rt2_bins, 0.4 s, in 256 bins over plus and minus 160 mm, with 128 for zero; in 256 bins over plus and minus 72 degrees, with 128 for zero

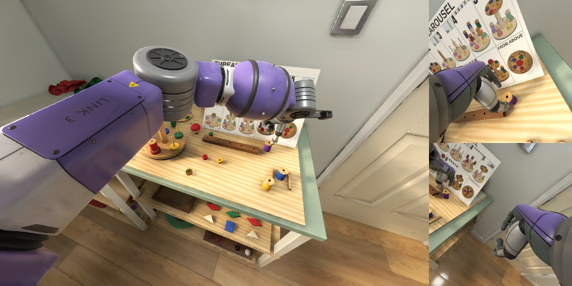R 534 -345 231, 0 0 -100, 99 17 0, 12, tips 17 28 106, 18 66 108, 6 43 74, -10 40 66. L 650 -37 83, -1 1 -100, -96 -28 1, 26, tips 15 -18 124, 15 -75 125, 6 -43 74, -10 -40 66. Base. Head 20 43. Camera 191 27 435, 69 24 -68, 33 -94 0

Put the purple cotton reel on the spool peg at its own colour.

0 128 128 128 128 128 128 222 128 128 128 128 128 128 128 128 128 128 128 128 129 127 122 128 128 127 186 128 128 128 128 128 128 128 128 128 128 128 128 128 128 128 128 128
